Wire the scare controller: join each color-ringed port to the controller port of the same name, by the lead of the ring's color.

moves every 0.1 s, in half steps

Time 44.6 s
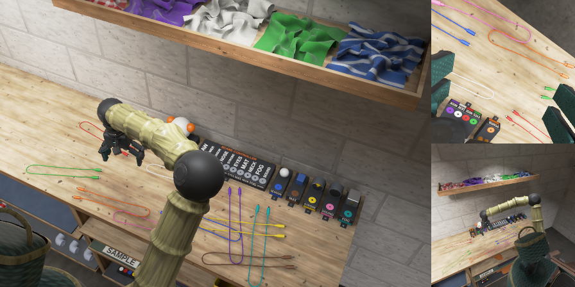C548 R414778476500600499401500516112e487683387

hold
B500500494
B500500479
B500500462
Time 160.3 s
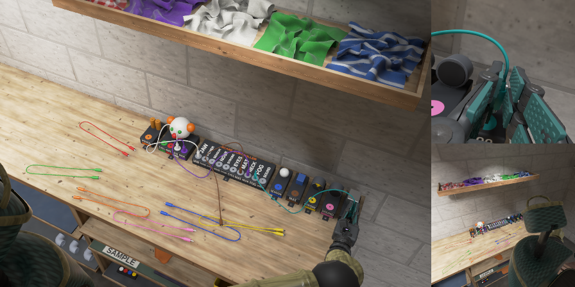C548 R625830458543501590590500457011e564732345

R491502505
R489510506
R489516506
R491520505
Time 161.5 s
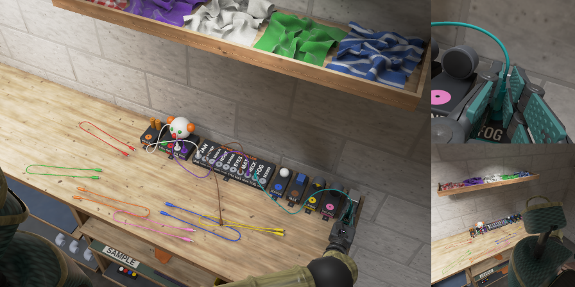C548 R624835459544499590590499456012e563736349

hold
hold
R498514501
R498518501
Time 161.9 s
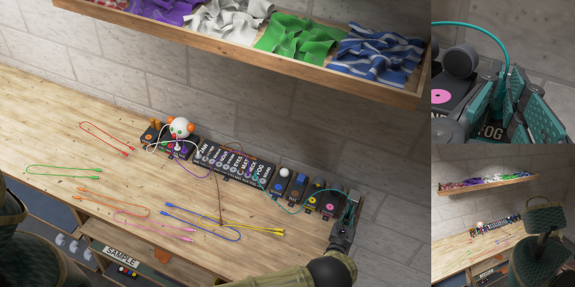C548 R624836459543499590590500457012e563737349

R498522501
R498526501
hold
hold
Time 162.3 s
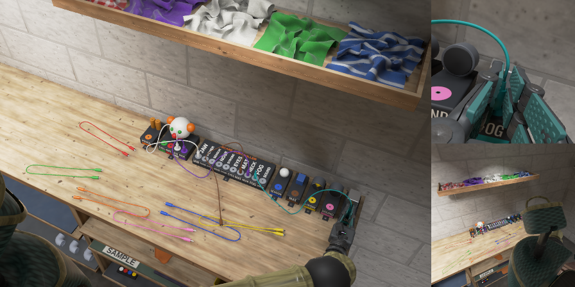C548 R624837459543498590590500457012e563738350

R498512501
R498504501
R498498501
R497492503
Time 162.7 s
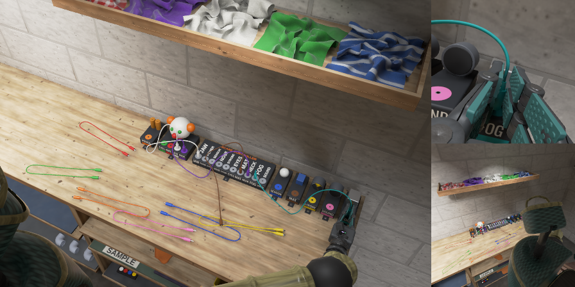C548 R624837459543501590590500457012e563737349

hold
R496492501
hold
hold
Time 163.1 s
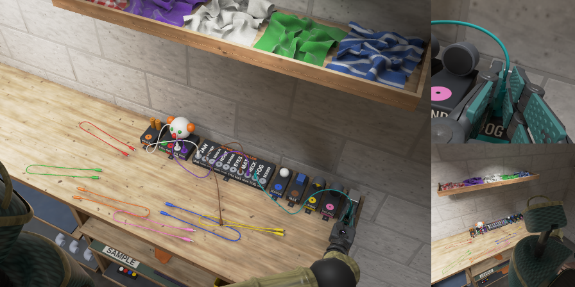C548 R624837459543501590590500457012e563736348

R496492501502500499510
hold
hold
hold
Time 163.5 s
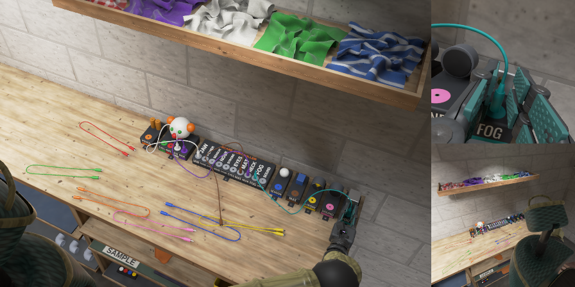C548 R624836459543500590590500457022e564735348

R492498496
R489496486
R483492470496498501500
R476486452491496502500e506472451
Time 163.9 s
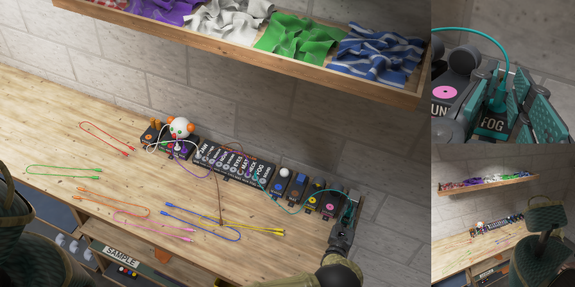C548 R621834455542503591591500458022e564733344

R473478452485494504500e507464427
R473474468478490508500e507470411
R476474481474486509500e504478401
R474474485474486509500e502492405
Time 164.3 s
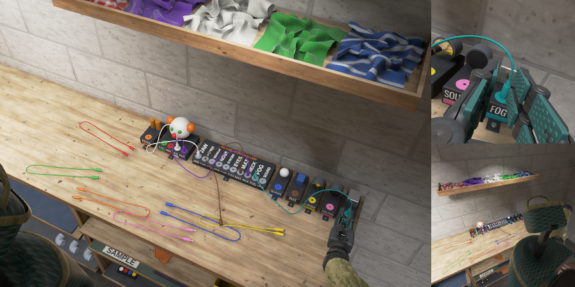C548 R615828449535520592594498465022e566726325

R470476486475486508500e499498410
R465478490477486506500e497498430
R462480492477486506500
R456478494478484505500
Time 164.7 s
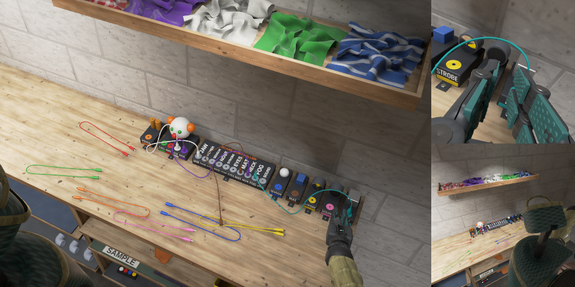C548 R607824446524537590597498475022e565724309

R445476496477482503500e492468475
R436476498476482502500e489434506
R429474502476482502500e485408536
R411476506474478500500e479392559
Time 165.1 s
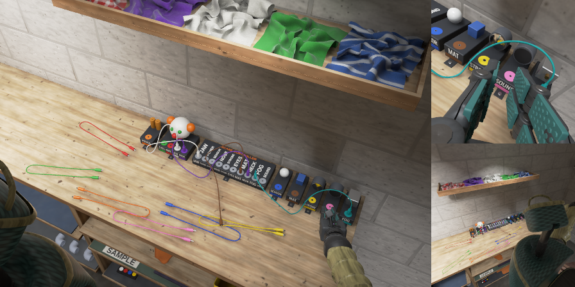C548 R595819445511553584599497490022e563711309

R394476507472476497503e470382579
R384478507472474494500e459374601
R383484509475474492500e450376619
R381490513478476492500e451394616
